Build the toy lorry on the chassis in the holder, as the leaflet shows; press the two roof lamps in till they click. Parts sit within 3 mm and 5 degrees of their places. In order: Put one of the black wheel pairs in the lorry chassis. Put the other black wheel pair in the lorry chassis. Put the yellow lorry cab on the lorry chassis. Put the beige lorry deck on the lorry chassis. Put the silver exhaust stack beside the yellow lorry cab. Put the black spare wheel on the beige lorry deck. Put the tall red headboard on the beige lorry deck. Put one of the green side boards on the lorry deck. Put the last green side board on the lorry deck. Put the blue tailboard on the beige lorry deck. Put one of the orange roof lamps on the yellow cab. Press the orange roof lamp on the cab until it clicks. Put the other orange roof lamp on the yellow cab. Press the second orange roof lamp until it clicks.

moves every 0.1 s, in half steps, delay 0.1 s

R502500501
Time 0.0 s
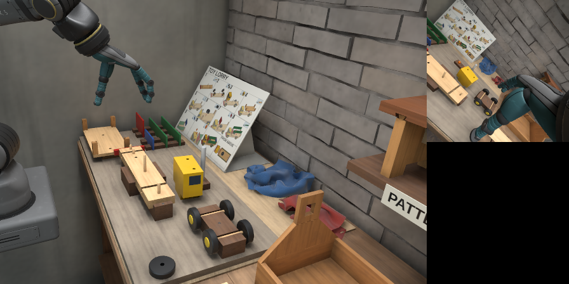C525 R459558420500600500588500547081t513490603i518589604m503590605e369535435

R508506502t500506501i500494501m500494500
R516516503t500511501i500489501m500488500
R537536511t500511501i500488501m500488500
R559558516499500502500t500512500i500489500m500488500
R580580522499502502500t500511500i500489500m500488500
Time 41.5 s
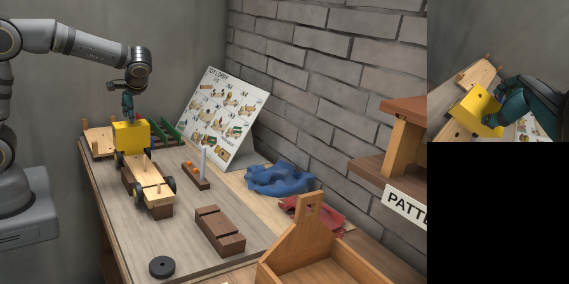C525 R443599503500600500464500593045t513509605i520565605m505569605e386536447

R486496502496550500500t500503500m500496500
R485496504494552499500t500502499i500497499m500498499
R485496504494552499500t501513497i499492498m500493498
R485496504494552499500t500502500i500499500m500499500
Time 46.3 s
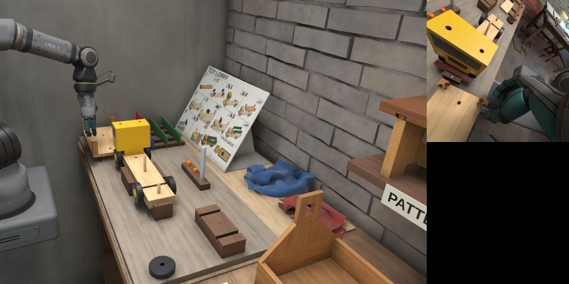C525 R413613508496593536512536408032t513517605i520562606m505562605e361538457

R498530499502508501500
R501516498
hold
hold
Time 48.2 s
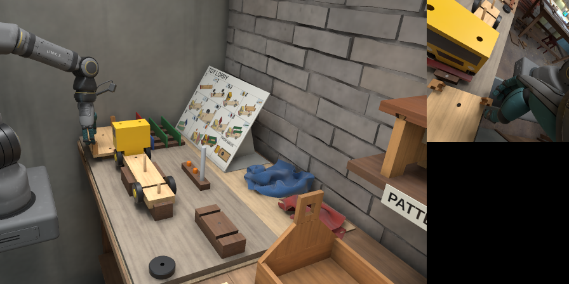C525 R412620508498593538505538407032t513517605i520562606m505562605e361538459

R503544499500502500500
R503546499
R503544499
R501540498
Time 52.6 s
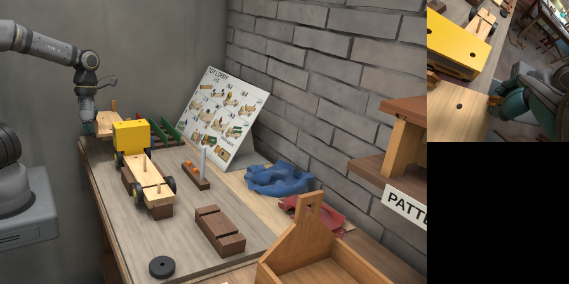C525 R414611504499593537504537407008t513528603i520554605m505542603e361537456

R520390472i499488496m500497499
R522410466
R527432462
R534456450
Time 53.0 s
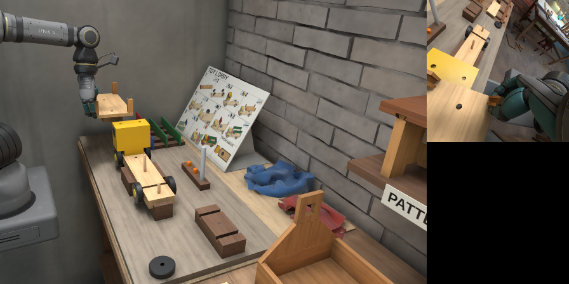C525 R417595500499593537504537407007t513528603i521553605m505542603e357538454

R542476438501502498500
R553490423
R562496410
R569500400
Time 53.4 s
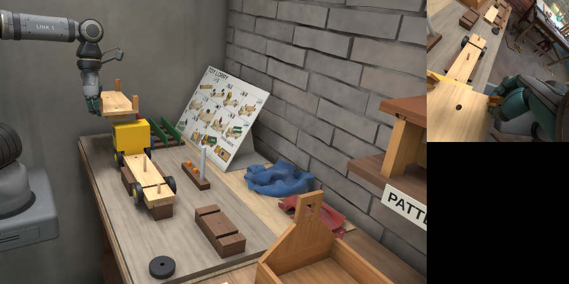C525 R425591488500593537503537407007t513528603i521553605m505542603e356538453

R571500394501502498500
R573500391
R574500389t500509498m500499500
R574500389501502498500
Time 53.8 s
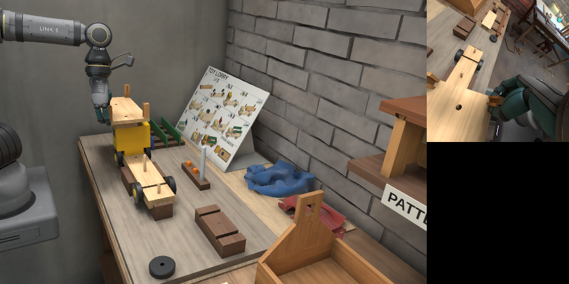C525 R436591471500593537503537407007t513528603i521553605m505542604e359537451

R574500389
R573500391502502496500
R571502394
R567512399
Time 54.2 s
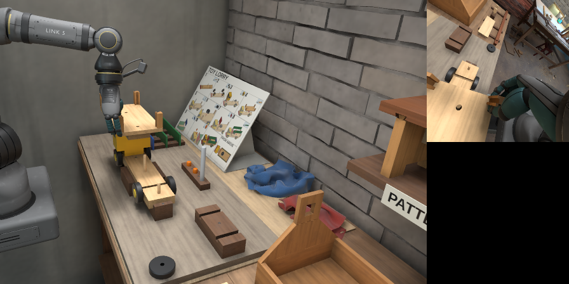C525 R446591456501593537502537407007t513528603i521553605m505542604e365536450

R565522402501502498500
R563532408
R559538415501502498500
R548540430
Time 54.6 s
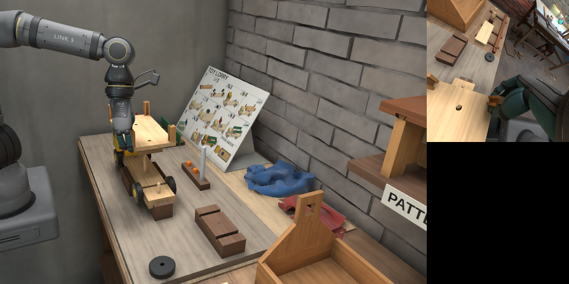C525 R456595441502593537502537407007t513528603i521553605m505542604e373534446

R538542447
R524538467i497488496
R515530483
R506520492
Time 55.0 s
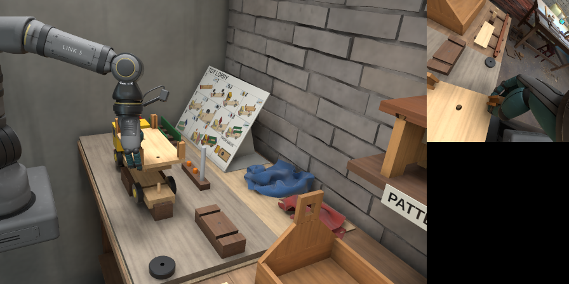C525 R462602433502593537502537407007t513528603i521553605m505542604e380535442

hold
hold
R502500501503500499500
hold
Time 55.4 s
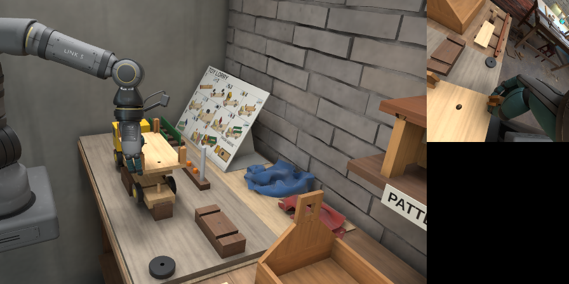C525 R462604432502593537502537407007t513528603i521553605m505542604e381535441

hold
hold
hold
hold
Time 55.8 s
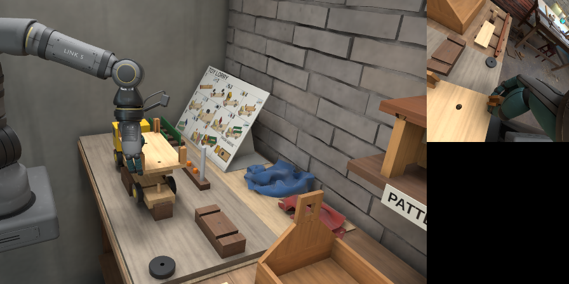C525 R463604432503593537502537407007t513528603i521553605m505542604e381535441

hold
R500500500504500500500
R500502500504498502500
R499504502
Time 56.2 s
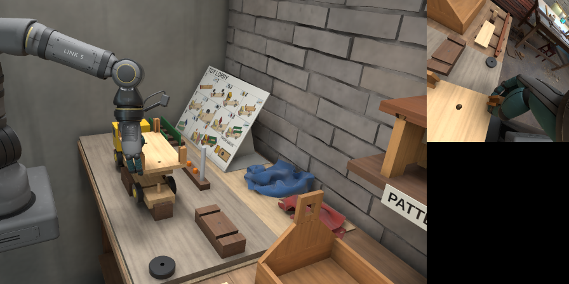C525 R462604432503593538502537407007t513528603i521553605m505542604e381535441

R501504503504498502500
hold
hold
hold
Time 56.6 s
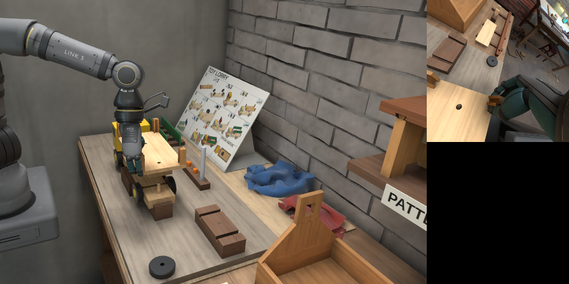C525 R462604433501592538503538408007t513528603i521553605m505542604e382535441

hold
hold
Rt499508498
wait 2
R501498498502498501500
hold
R501498498499498502500
hold
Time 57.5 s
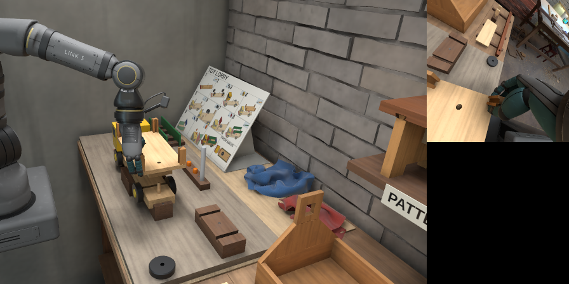C525 R462604432501592538503538408007t513528604i521553605m505542604e382535441

R502498501
R502498501502498501500
hold
hold
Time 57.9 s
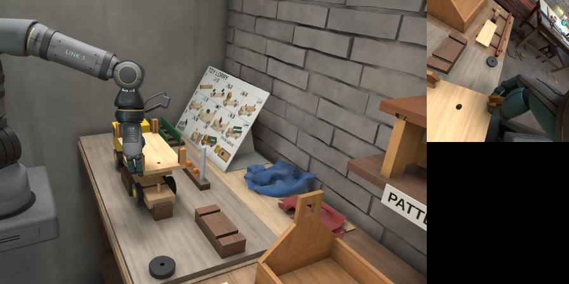C525 R462604432500593537503537407007t513528604i521553605m505542604e382535441

hold
Rt500508498m500500501
hold
hold
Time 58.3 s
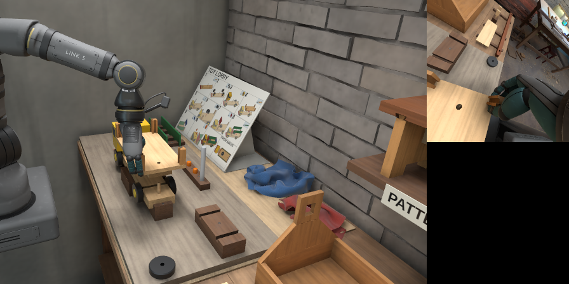C525 R462604433500593537504537407007t513528604i521553605m505542604e382535441

R500498500
R500498500503502499500
hold
R500502500
R500504500
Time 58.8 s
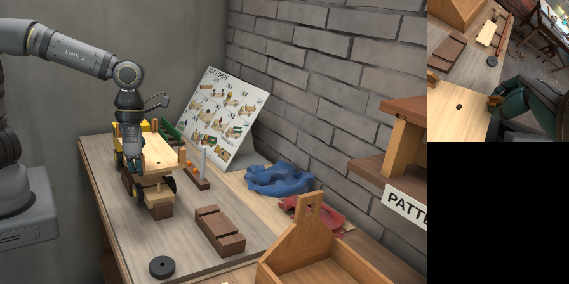C525 R462604433500593537503537407007t513528604i521553605m505542605e382535441

R500508500
R502510501
R503514499
R501514498
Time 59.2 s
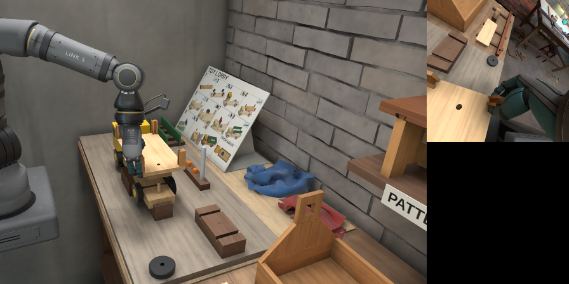C525 R462606433500593538503537407007t513528604i521553605m505542605e382535441

R500512500
R500508500
hold
hold
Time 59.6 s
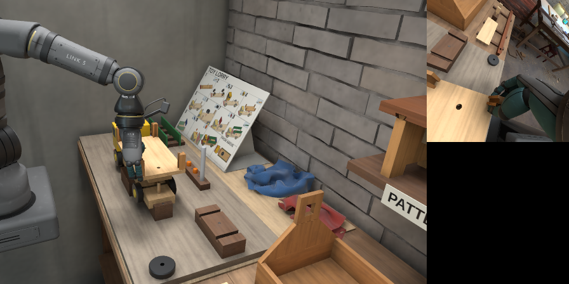C525 R462608433500593538503537407007t513528604i521553605m505542605e383535441

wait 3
R502500501
R502504501502498501500
R502508501
R502512501
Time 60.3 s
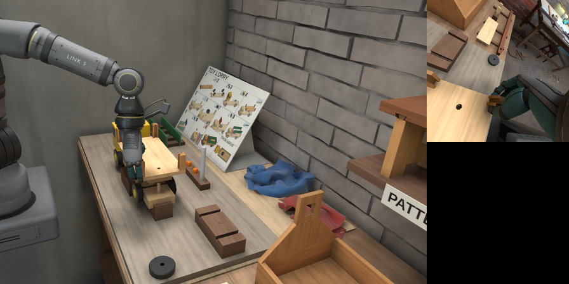C525 R462609433500593537503537407007t513528604i521553605m505542605e383535441

R502514501t501508498m500500499
R500514500
R501514498
R501514498
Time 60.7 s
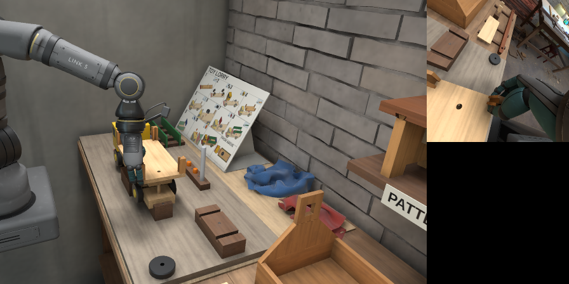C525 R462611433500593537504537407007t513529604i521554605m505542604e384535440

R501514498
R500514500
R500512500
R500512500
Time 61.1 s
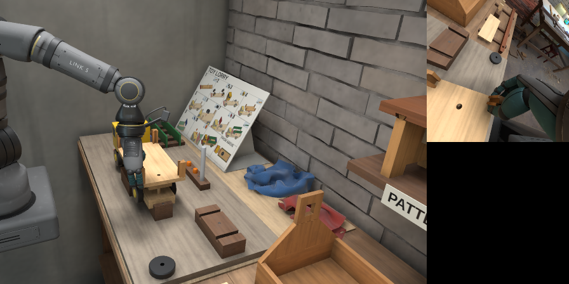C525 R462613433500593538504537407007t513529604i521554605m505542604e384535440

R500512500
R500514500
R500514500
R500514500
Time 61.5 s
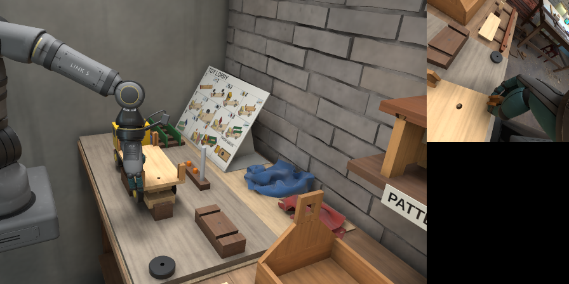C525 R462616433500593537504537407007t513529604i521554605m505542604e385535440

R501514498
R501514498
R501514498
R500512500
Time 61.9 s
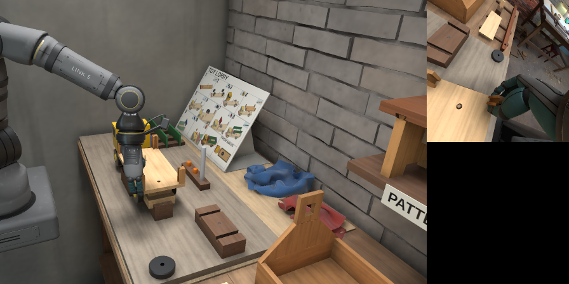C525 R462618433500593538504538407007t513529604i521554605m505542604e386535439

hold
R500502500
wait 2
R502500501499500502500t500504499i499494498
R502498501t500501500i500499500
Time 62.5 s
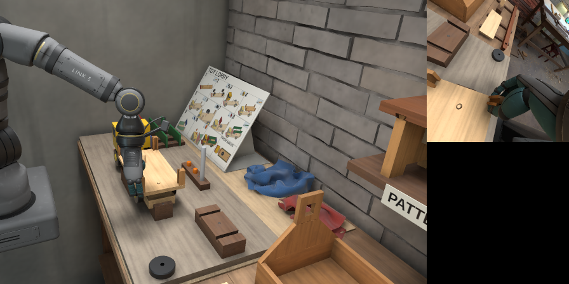C525 R462619433500593538504538407007t513529604i521553605m505542604e386535439

Rt500499500i500501500m500501500
R500494500500500500500t500498500i500502500m500502500
R500482500t500497500i500502500m500503500
R500464500t500497500i500502500m500504500
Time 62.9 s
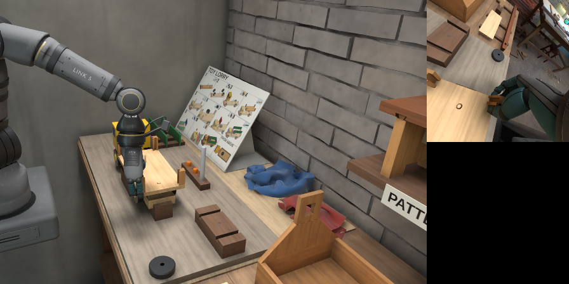C525 R462618433500593537504537407011t513526604i521556605m505544604e386535439

R502436501t500491500i499508500m500514501
R504414502t500488500i499510499m500519501
R507412508500496500500t500491501i499507500
R513426515497490501500i500502500
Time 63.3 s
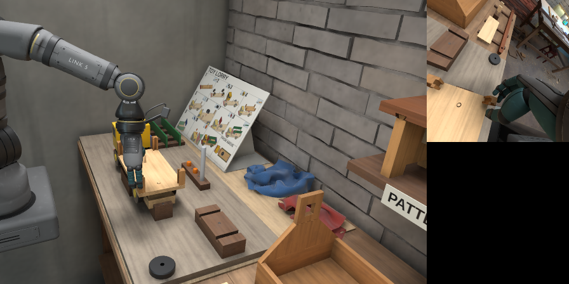C525 R462609433500593537504537407031t513518604i520564605m505558605e384535440

R526452530493478501500t500498500m500504500
R538474542489468499500i500499500
R548490553487460499500
R554498560487456499500
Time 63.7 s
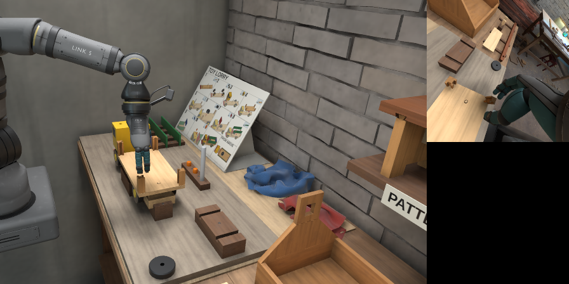C525 R466601437496594533515533407038t512514604i520565605m505565605e384535441

R555500563486454496500
R555500566486452496500e544510492
R555500566487452494500e541512493
R555500566488452492500e543514493
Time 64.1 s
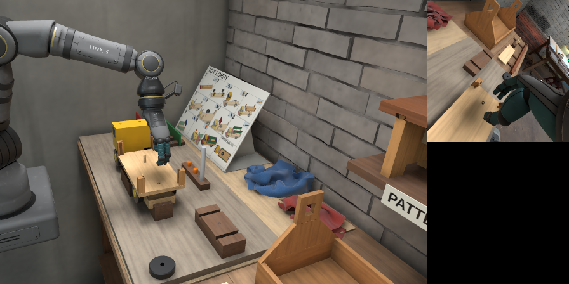C525 R475601448489597522541525412038t512514604i520565605m505565605e392537439

R553500567488452492500
R553500567487452490500
R554500565487454490500
R554500565490454489500
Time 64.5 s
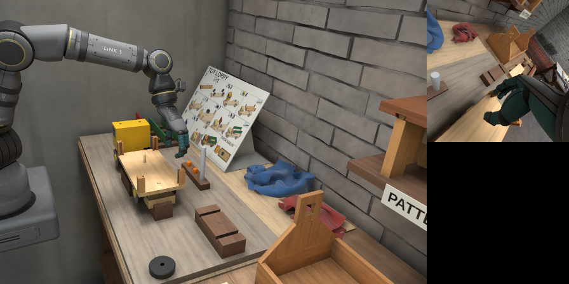C525 R484601458489599513564517425038t512514604i520565605m505565605e399539439

R552500564490452489500
R552500564490452489500
R552500564490452489500
R552500564493454488500
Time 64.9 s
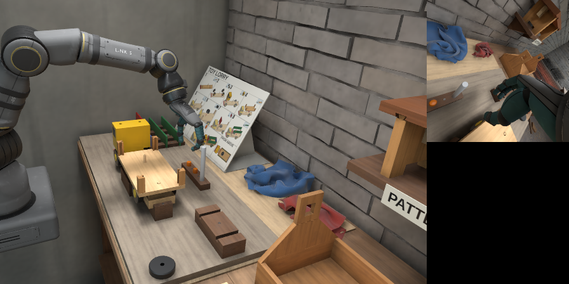C525 R491601467492600505580510441038t512514604i520565605m505565605e403541440

R549502560494456489500
R544506553495460487500
R532514539496468489500
R521520525497478492500
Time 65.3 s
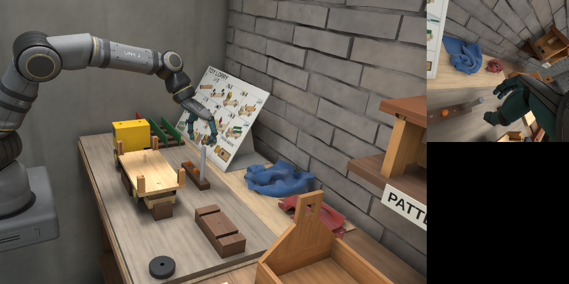C525 R500602477498600500593502463038t512514604i520565605m505565605e409545442

R511518514
hold
hold
hold
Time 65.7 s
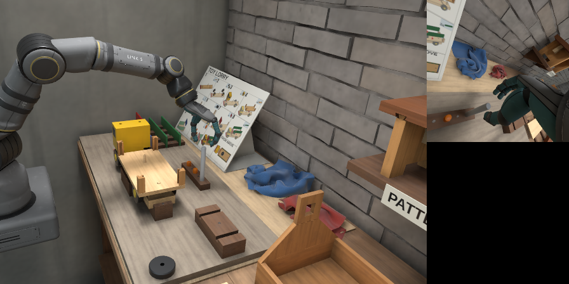C525 R501605479500600499595500468038t512514604i520565605m505565605e410545443

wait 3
R501504498t500505500i500495500m500496500
R501510498502500501500
R501516498i500495500m500496500
R501520498t500504500i500495500m500496500
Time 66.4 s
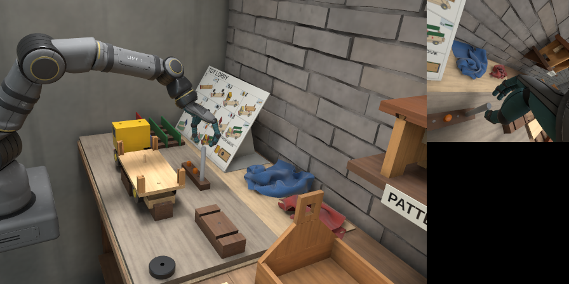C525 R501605478500600499595500467031t512518604i520561605m505561605e410545443

R500520500t500503500i500495500m500496500
R500520500t500503500i500495500m500496500
R500518500t500503500i500495500m500496500
R500516500t500504500i500495500m500496500e505502494
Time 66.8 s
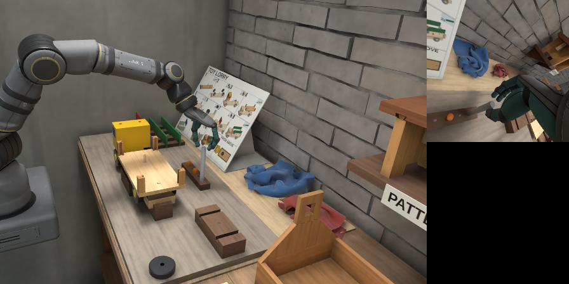C525 R501609478499600500595500467022t513521604i520555605m505557605e411546443

R500512500i500495500m500496500e505502494
R500508500t500504500i500494500m500496500
Rt500504500i500494500m500496500
R500502500t500504500i500494500m500496500
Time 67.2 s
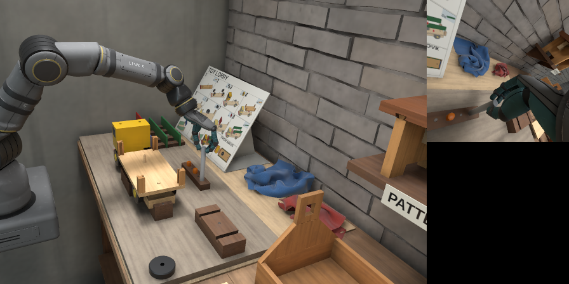C525 R501611478499600500595500467013t513525604i520549606m505552605e412546442

Rt500504500i500494499m500496500
Rt500501500m500496500
Rt500503499i499498499m500499499
Rt500504498
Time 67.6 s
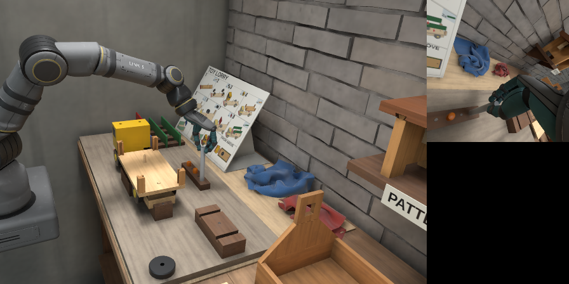C525 R501611478500600500595500467007t513526605i521543605m505549605e412546442

Rt501506498i499499500m500499499
R500498500
R500488500m500497499
R500474500
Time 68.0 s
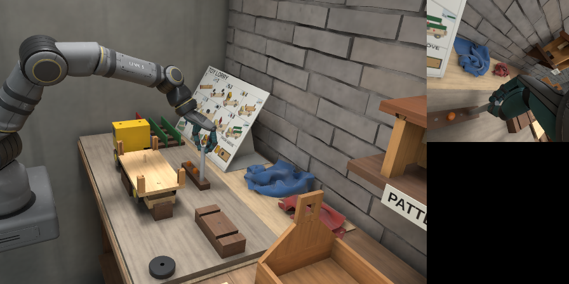C525 R501611478499600500595500467007t513528604i520544606m505550605e412546442

R497452501501498498500
R490432502501494498500
R472426507500484500500
R453430511502472501500
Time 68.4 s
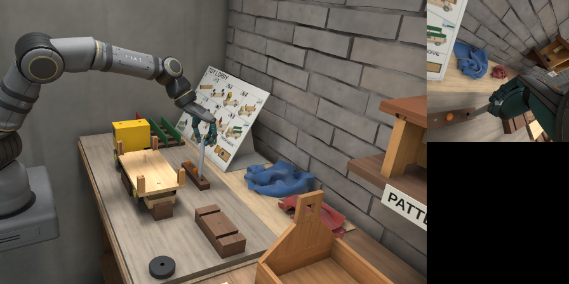C525 R500603479500600500595500469006t513528604i520544606m505550605e410545442

R434436518502460501500
R420436520500454500500t500504499
R414436524500450500500
R409438524499448502500
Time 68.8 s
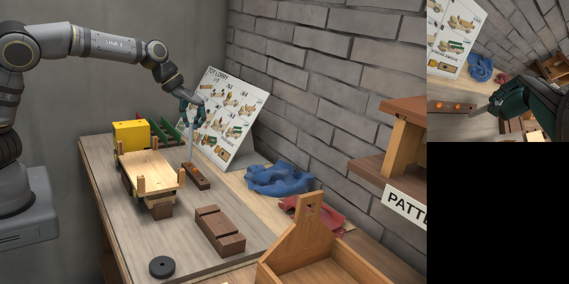C525 R490593481500600501599500489006t513528604i520544606m505550605e399539440

R411438525499448502500
R411438525499448502500
R413440526500446500500
R413442526500446500500
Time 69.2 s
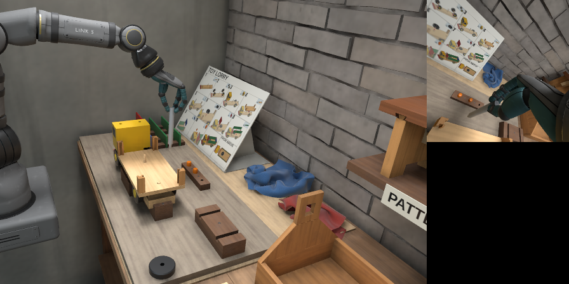C525 R475583485500600500598500517006t513528604i520544606m505550605e381535445

R413458526502446501500
R413482526502448501500
R416522525502450501500
R419558522502452501500
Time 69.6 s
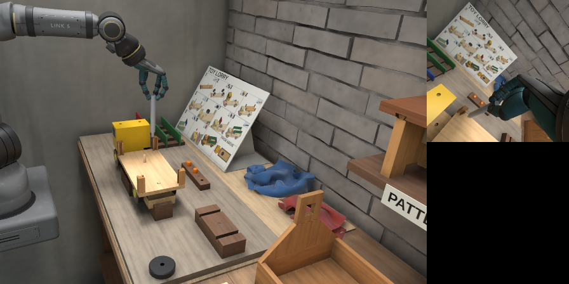C525 R462577489500600500589500545006t513528604i520544606m505550605e367535450

R432582519501458503500
R445592514499468502500e470506493
R465578508499480502500e485504495
R482560505e494502499
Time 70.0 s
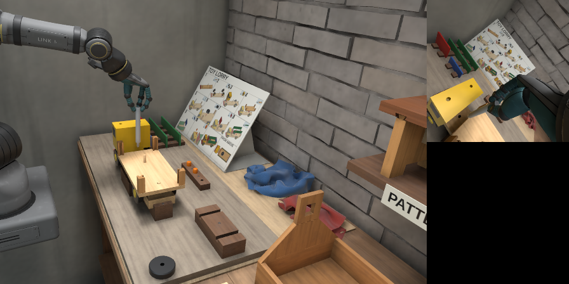C525 R451590492500600500577500563006t513528604i520544606m505550605e359536449

R493534501
Rt499504500
R500506500500498500500
hold
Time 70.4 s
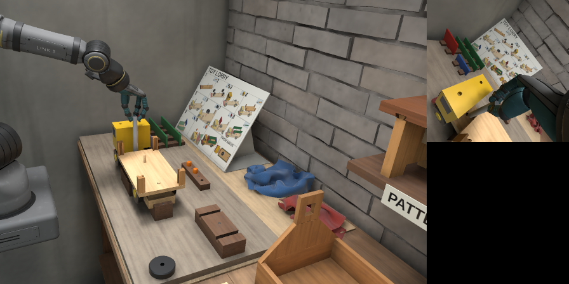C525 R449596493500600500576500565006t513528604i520544606m505550605e358537449

hold
hold
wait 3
R502500501499500502500
R501502503497500505500
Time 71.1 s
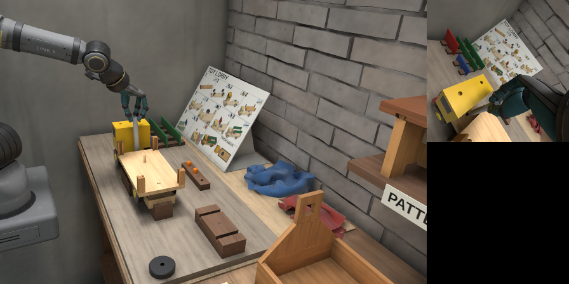C525 R449596493500600500575500566006t512528605i520544606m505550605e358537449

R500506504497500507500
R501510503
R501514503
R502514501
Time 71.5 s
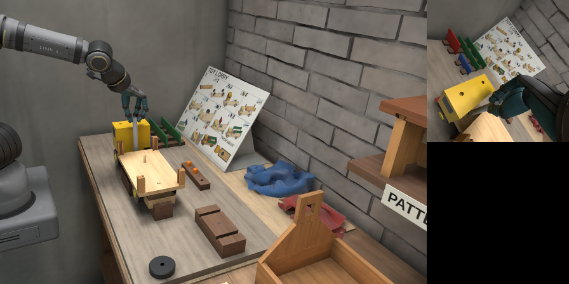C525 R449597493497600499575503566006t512528605i520544606m505550605e359536449

R502514501
R502514501
R503514499
R503514499
